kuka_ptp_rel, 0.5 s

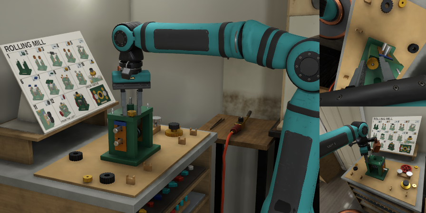R joints 16 -13 106 0 87 46, 503 -127 173, 0 0 -100, 89 46 0, 33. Camera -54 1172 576, 33 -91 -27, -94 -34 0

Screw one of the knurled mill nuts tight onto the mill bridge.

PTP_REL {A1 0.05, A2 0.09, A3 -0.08, A4 -0.06, A5 0.16, A6 -23.21}
GRIP(0.0)
